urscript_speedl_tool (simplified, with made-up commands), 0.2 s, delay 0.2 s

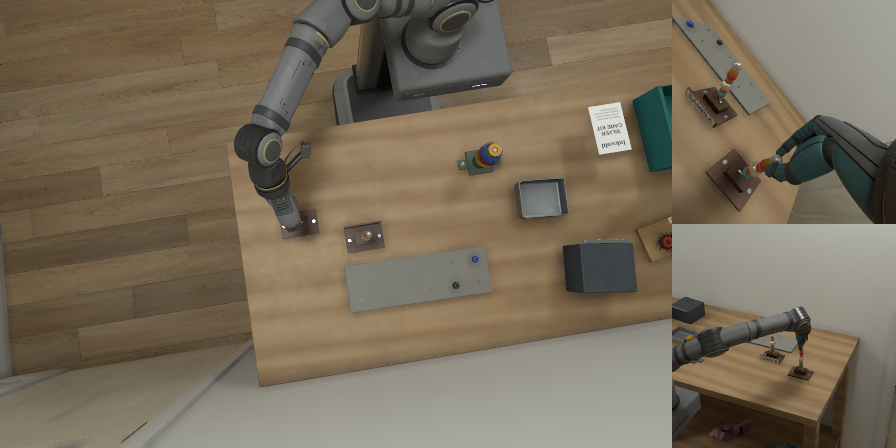R -90 876 110, 0 100 0, 27 0 -96, 7, tips 14 25 106, 13 53 106, 6 38 58. Base. Camera 1011, 0 99 11, 100 0 0

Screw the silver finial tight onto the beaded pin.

speedl(in_tool([0.000, 0.000, 0.000, 0.00, 0.00, 0.00]), a=5)
rq_move(249)
set_thumb([-0.020, 0.021, -0.001])
set_index([0.020, -0.020, -0.001])
set_middle([0.000, 0.000, 0.000])
set_base([0.000, 0.000, 0.00])
